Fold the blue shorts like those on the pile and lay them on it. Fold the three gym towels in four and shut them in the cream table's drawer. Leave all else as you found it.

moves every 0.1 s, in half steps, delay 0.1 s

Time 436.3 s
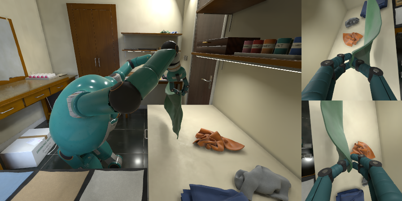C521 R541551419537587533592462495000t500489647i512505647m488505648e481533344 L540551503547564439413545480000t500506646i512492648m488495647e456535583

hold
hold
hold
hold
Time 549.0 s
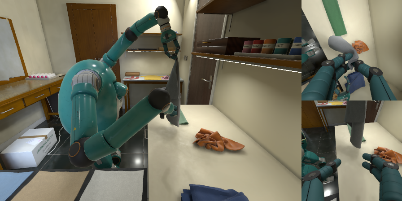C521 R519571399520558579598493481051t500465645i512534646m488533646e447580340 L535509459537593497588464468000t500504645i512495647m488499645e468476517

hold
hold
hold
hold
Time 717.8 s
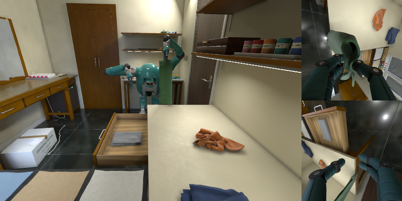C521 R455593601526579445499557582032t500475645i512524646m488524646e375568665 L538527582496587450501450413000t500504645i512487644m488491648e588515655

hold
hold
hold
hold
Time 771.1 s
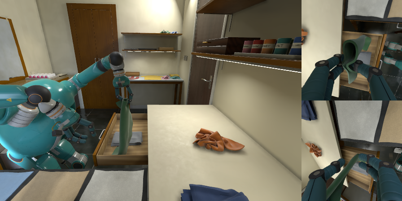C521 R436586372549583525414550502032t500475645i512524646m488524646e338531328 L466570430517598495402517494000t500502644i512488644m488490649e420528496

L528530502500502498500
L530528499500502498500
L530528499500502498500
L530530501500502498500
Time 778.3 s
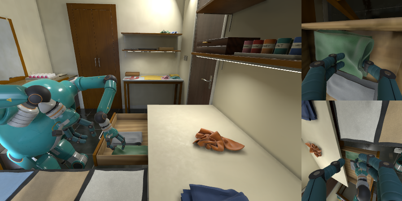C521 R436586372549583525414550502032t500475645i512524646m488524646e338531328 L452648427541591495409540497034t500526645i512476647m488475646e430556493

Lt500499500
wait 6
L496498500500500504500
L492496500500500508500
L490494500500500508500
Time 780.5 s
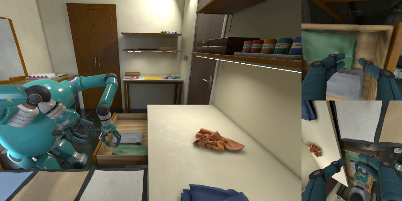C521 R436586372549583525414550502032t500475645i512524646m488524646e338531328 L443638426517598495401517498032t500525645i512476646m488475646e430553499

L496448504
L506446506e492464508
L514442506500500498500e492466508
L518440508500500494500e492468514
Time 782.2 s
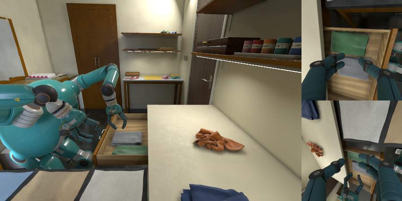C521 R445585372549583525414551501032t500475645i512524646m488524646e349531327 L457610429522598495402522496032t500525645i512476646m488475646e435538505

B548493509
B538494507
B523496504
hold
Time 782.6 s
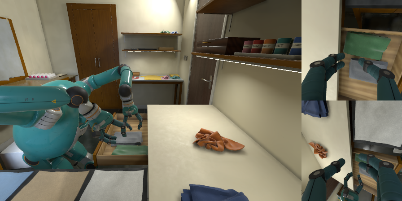C521 R470586371548584527413550499032t500475645i512524646m488524646e373532324 L479611429521598496402521493032t500525645i512476646m488475646e454538504

hold
hold
hold
hold
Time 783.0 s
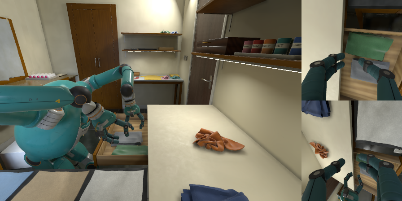C521 R470585371548583527414550499032t500475645i512524646m488524646e375531324 L480610429521598496402521493032t500525645i512476646m488475646e456538504

hold
hold
L500498506498500500500
L504496516494498500500
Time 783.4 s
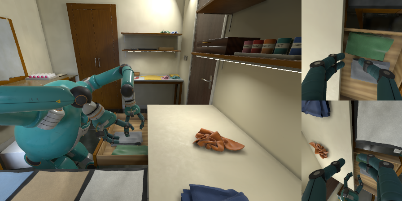C521 R471586371548583527414550499032t500475645i512524646m488524646e375531324 L480611429521598496402521493032t500525645i512476646m488475646e456538504

L505492530490496500500
L507486544486494500500
L509482558482492500500
L512480568478490499500
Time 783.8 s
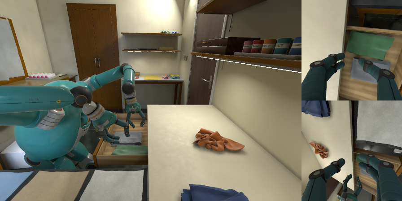C521 R471586371548583527414550499032t500475645i512524646m488524646e375532324 L481609434522597491403521490032t500525645i512476646m488475646e456537514

L514476578474488499500e473500615
L514474588472486499500e459500625
L516472596470486497500
L518472600468486497500
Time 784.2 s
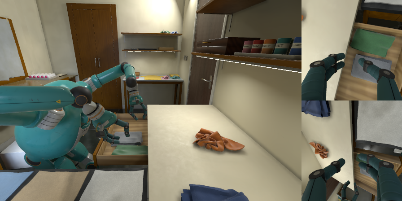C521 R471586371548583527414550499032t500475645i512524646m488524646e375532324 L485604449524594476404519479032t500525645i512476646m488475646e451537538

L518470600466484499500
L516470598468484499500
L516472594470486499500
L516474590470488499500
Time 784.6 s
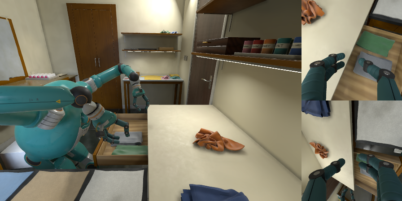C521 R471586372548583527414550499032t500475645i512524646m488524646e375532324 L489596473530584455408512462032t500525645i512476646m488475646e435543565

L516476582472488499500e425516558
L514480572476488497500e435510542
L511484558480492498500e447508531
L507486548484494500500
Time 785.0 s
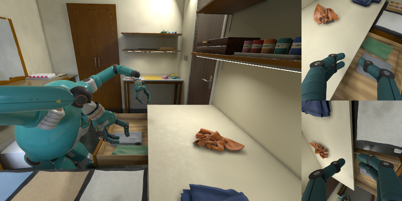C521 R471586371548583527414550499032t500475645i512524646m488524646e375532324 L493591491536573441412504452032t500525645i512476646m488475646e419547579

L505490534490494500500
L504494520494496500500
L502498508
hold
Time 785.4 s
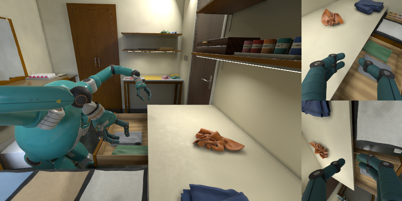C521 R471586371548583527414550499032t500475645i512524646m488524646e375532324 L494588499539567437414501449032t500525645i512476646m488475646e412548582

hold
L500500500
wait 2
R502500500502502500500
R504500500504506500500
R506502498504508502500
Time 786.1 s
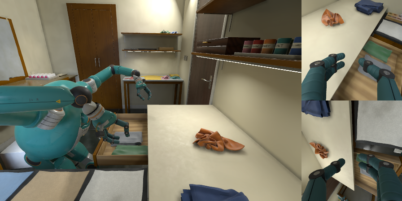C521 R471586371548583527414550499032t500475645i512524646m488524646e375532324 L494588499538567436414500449032t500525645i512476646m488475646e412548582

R508500498506510502500
R510500498508514502500e508510492
R512500500510516502500e510512490
R514502498512518504500e512510492
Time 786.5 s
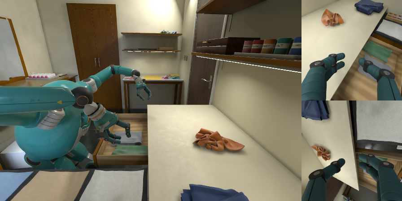C521 R473586371549583527413549509032t500475645i512524646m488524646e376532323 L494588499538567436414500449032t500525645i512476646m488475646e412548582

R516502498514522504500e512510494
R518502498516524504500e514510494
R520502498518526504500e516512494
R522502499518528506500e518512492
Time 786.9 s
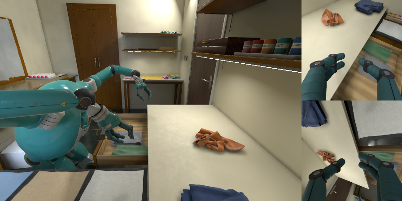C521 R476586371551582528414544527032t500475645i512524646m488524646e379535322 L494588499538567436414500449032t500525645i512476646m488475646e412548582

R524504499520532506500e520514492
R526504499522534507500e518514492
R526504499524534507500e520516492
R528504499526536509500e522518493
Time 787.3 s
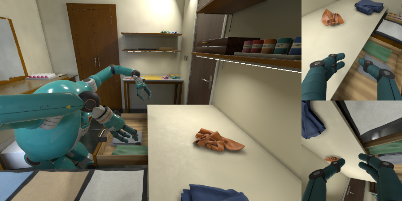C521 R481587371553580528422534553032t500475645i512524646m488524646e383538320 L494588499538567436414500449032t500525645i512476646m488475646e412548582

R530504499526538509500e524516495
R530508501528540509500e526518495
R532506503530542509500e526518495
R534508503532542511500e528520495
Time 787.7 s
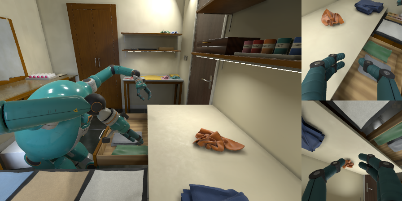C521 R488588370556577529439515578032t500475645i512524646m488524646e389542318 L494588499538567436414500449032t500525645i512476646m488475646e412548582

R534510503534542511500
R536508505534544511500
R536508507536544513500
R536508507538544513500
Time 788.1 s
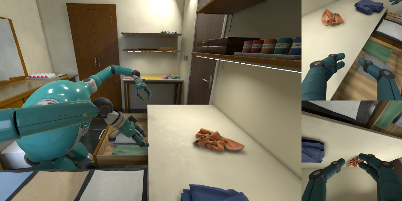C521 R495590371559575530467489594032t500475645i512524646m488524646e395546317 L494588499538567436414500449032t500525645i512476646m488475646e412548582

R536510509538546513500
R536512509538546513500
R538512511538546513500e532518503
R538512513540546513500
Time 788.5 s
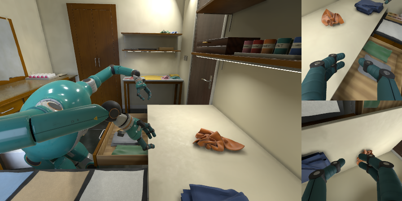C521 R504592373562572530501460592032t500475645i512524646m488524646e403551317 L494588499538567436414500449032t500525645i512476646m488475646e412548582

R538510515540546513500
R536514515540546515500
R536512517542544513500
R536512517542544513500
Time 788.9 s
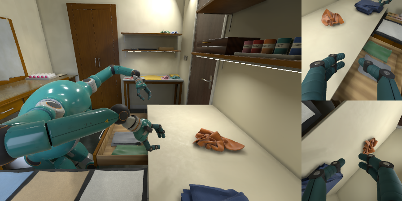C521 R512594376565570530535437569032t500475645i512524646m488524646e410556319 L494588499538567436414500449032t500525645i512476646m488475646e412548582

R536514519542544515500
R535512523542542515500e534514513
R533512523540540513500
R531512523540540513500
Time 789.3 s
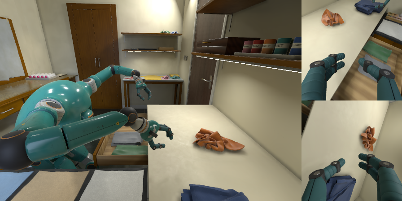C521 R519597380567567531557426537032t500475645i512524646m488524646e418560321 L494588499538567437414500449032t500525645i512476646m488475646e412548582

R529514525540540513500
R529512525540538513500e532516515
R529510525540536513500e530512517
R527510525538534511500e528512517
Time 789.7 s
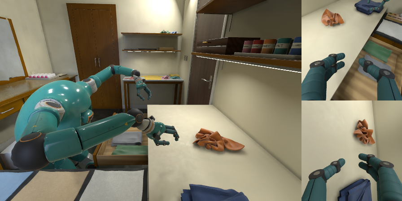C521 R527600386570565531570429490032t500475645i512524646m488524646e425564324 L494588499538567436414500449032t500525645i512476646m488475646e412548582

R525512527536534511500e530514519
R525510527536532511500e528510519
R523508527534530511500
R521508527532528511500
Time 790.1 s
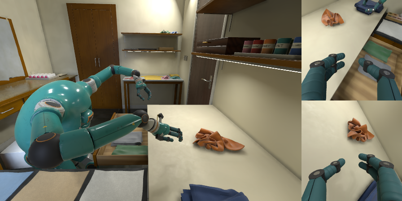C521 R533602391572562531569443455032t500475645i512524646m488524646e431567328 L494588499538567436414500449032t500525645i512476646m488475646e412548582

R517510526532526511500e522512517
R517508524530526509500e518506514
R517506522528524509500e520506516
R515506524526522509500e520508516
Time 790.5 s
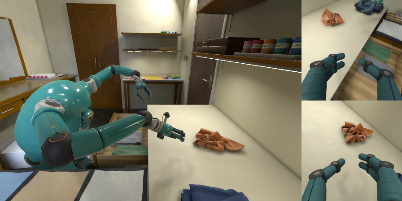C521 R537604397573560531561462430032t500475645i512524646m488524646e436569331 L494588499538567436414500449032t500525645i512476646m488475646e412548582

R513506522524520509500e516508514
R514504520524518507500e516508514
R512504518522516505500e510506510
R510508516518514506500e510506510
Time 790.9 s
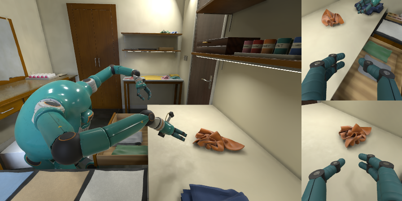C521 R541604402574559532551481416032t500475645i512524646m488524646e440571335 L494588499538567436414500449032t500525645i512476646m488475646e412548582

R510502514516512504500e510504510
R506504514514510504500e508506508
R506500512512510504500e508502508
R504502508508508502500
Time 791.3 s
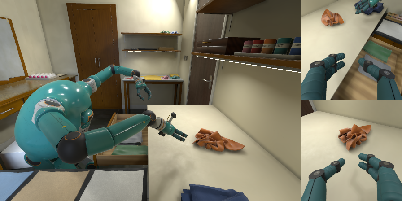C521 R542606405575558532543494410032t500475645i512524646m488524646e442572337 L494588499538567436414500449032t500525645i512476646m488475646e412548582

R504502506506504502500
R502502504504502502500
R502500502502502500500
R500500502
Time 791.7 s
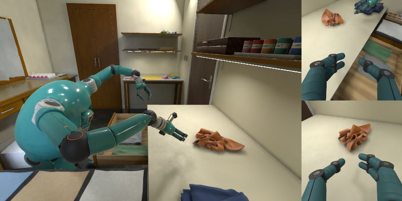C521 R543606407575558532540500408032t500475645i512524646m488524646e443573338 L494588499538567436414500449032t500525645i512476646m488475646e412548582

hold
hold
R506504502t500498500i500502500m500502500
R512510506t500494500i500506500m500506500
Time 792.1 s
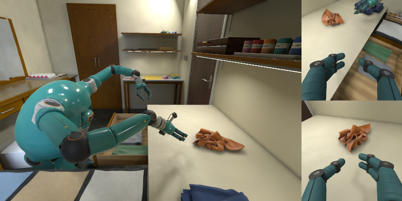C521 R543606407576557532539500408032t500475645i512524646m488524646e443573338 L494588499538567436414500449032t500525645i512476646m488475646e412548582

R522518513
R530526519
R537532525
R541534529e531518543
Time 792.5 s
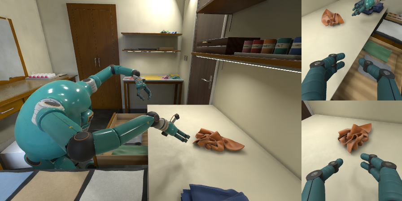C521 R548609409575557532539500408043t500470645i512530646m488530646e446576342 L494588499538567436414500449032t500525645i512476646m488475646e412548582

R543536529e531516547
R543534527
R539532525
R533528523
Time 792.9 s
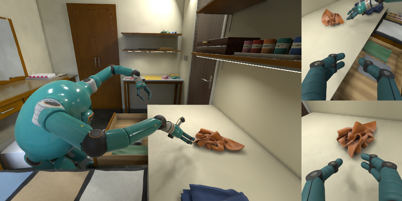C521 R556616415575558532539500408044t500469645i512530646m488530646e453580352 L494588499538567437414500449032t500525645i512476646m488475646e412548582

R524520517
R514512510
R506506504
hold
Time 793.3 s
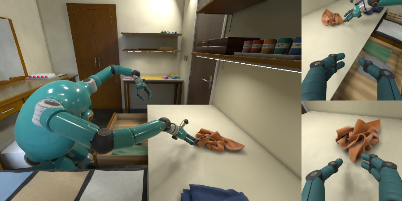C521 R563622419575557532539500408044t500469645i512530646m488530646e456583359 L494588499538567436414500449032t500525645i512476646m488475646e412548582

hold
R500500500
hold
R502502500
R508506502
R514510506
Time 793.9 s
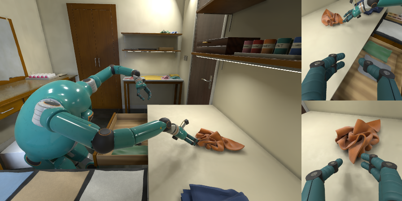C521 R563622419576557532539500408044t500469645i512530646m488530646e456583359 L494588499538567436414500449032t500525645i512476646m488475646e412548582

R522516509
R526520511
R528522511
R524518511502500500500
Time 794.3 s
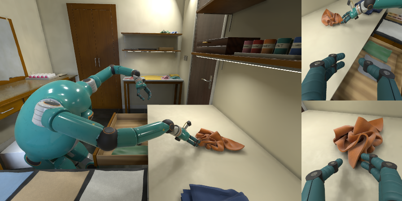C521 R568626421575557532539500408044t500469645i512530646m488530646e459585365 L494588499538567436414500449032t500525645i512476646m488475646e412548582

R518512506
R510506504
R504502500
hold
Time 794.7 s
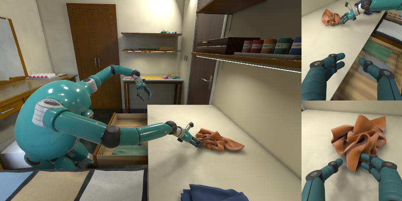C521 R571629423575557532539501408044t500469645i512530646m488530646e460587371 L494588499538567436414500449032t500525645i512476646m488475646e412548582

hold
Rt500504500i500496500m500496500
Rt500505500i500495500
Rt500505500m500496500
Rt500505500i500495500m500496500
Rt500505500i500495500m500496500
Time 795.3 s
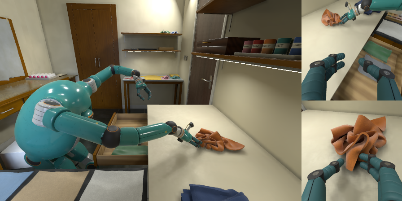C521 R571629423575557532539501408036t500474645i512526646m488527646e460587371 L494588499538567436414500449032t500525645i512476646m488475646e412548582

Rt500505500m500496500
Rt500505500i500495500m500496500
Rt500505500i500496500m500496500
Rt500505500i500496500m500496500
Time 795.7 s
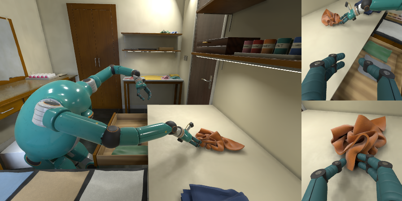C521 R571629423575557532539501408025t500479645i512521646m488522646e460587371 L494588499538567436414500449032t500525645i512476646m488475646e412548582

Rt500505500i500495500m500496500
Rt500505500m500496500
Rt500505500i500495500m500496500
Rt500505500i500495500m500496500
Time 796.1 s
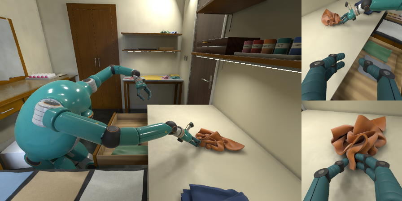C521 R571629423575557532539501408015t500485645i512516646m488518646e460587371 L494588499538567436414500449032t500525645i512476646m488475646e412548582

Rt500505500i500495500m500496500
Rt500505500i500495500m500496500
Rt500505500i500495500m500496500
Rt500505500i500495500m500496501
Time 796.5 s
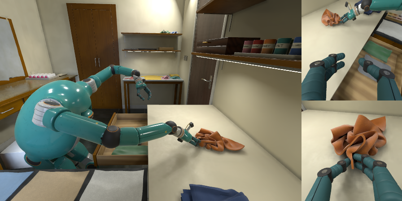C521 R571629423575557532539501408004t500491646i512511647m488513646e460587371 L494588499538567436414500449032t500525645i512476646m488475646e412548582

Rt500506500i500494500m500496501
Rt500507499i500493499m500495500
Rt500502499i500492499m500493499
Ri500496498m500492499
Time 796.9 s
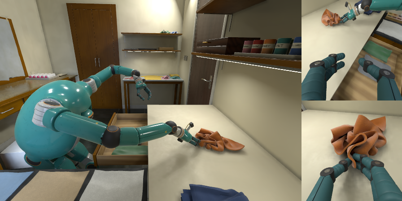C521 R571629423575557532539501408001t500492647i512510648m488511648e460587371 L494588499538567436414500449032t500525645i512476646m488475646e412548582

Rm500492499
Rm500492499
Rt500510496i500491497m500493497
Rt500521489i500482492m500486492
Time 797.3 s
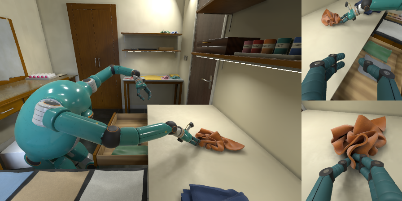C521 R571629423575557532539501408000t500490647i512510648m488506649e460587371 L494588499538567436414500449032t500525645i512476646m488475646e412548582

Rt500531481i500475487m500478487
Rt500533479i500473486m500476486
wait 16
R496480504494498500500
R492462508490496502500
R490452510490496502500e504462494
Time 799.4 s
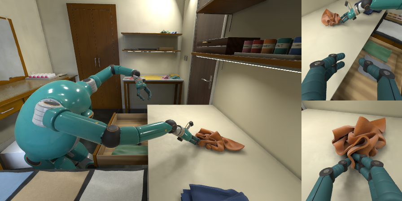C521 R571627423575558532540499408000t500492647i512509648m488506647e460586371 L494588499538567436414500449032t500525645i512476646m488475646e412548582

R488454510490496502500
R490452510490496500500
R490454510488496500500
R488456512488494500500
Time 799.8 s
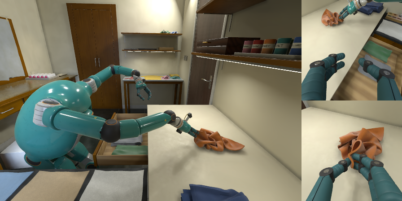C521 R568616425574561529543491410000t500492647i512509648m488506647e461579370 L494588499538567436414500449032t500525645i512476646m488475646e412548582

R486458514488492500500
R486460512488492500500
R486458512486492498500
R486460512486492498500
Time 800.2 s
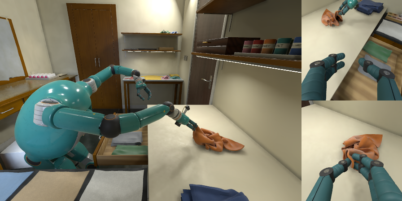C521 R566608428573563527547483413000t500492647i512509648m488506647e461573369 L494588499538567436414500449032t500525645i512476646m488475646e412548582

R486460514486492498500
R488460514488492498500e498468502
R488460514488492498500t500531480
R486460512486492500500
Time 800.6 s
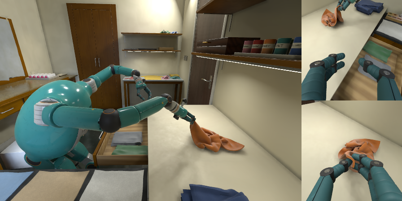C521 R562598431573564525552473419000t500494646i512508648m488504646e461567370 L494588499538567436414500449032t500525645i512476646m488475646e412548582

R486460514486492500500
R486458514488492498500m500479488
R486460514488492498500
R486460512486492498500
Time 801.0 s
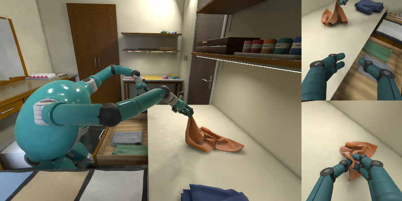C521 R559589433572566523556464425000t500494646i512508648m488504646e461561371 L494588499538567436414500449032t500525645i512476646m488475646e412548582

R486460514486492498500
R486460514486494500500
R486458514488492500500
R484458514488492498500i500474486e496468510 Le500502500
